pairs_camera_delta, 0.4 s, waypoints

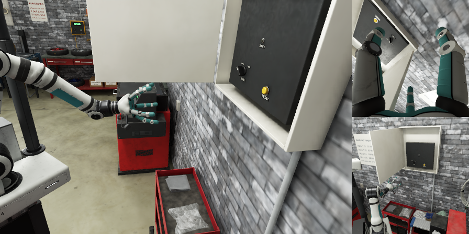R -103 -62 981, 99 -12 -3, -5 -57 82, 158, tips 0 -90 146, 85 -28 147, 53 73 147, -53 72 147, -85 -28 146. Camera 1823, 5 -89 -44

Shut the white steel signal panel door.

position x=-42 y=-37 z=-3 rotation rx=+8.8 ry=+0.9 rz=-6.1 thumb thumb_x=+0 thumb_y=+0 thumb_z=+1 index index_x=-1 index_y=+1 index_z=+1 middle middle_x=-1 middle_y=-1 middle_z=+0 ring ring_x=+1 ring_y=+0 ring_z=+0 little little_x=+0 little_y=+0 little_z=+0
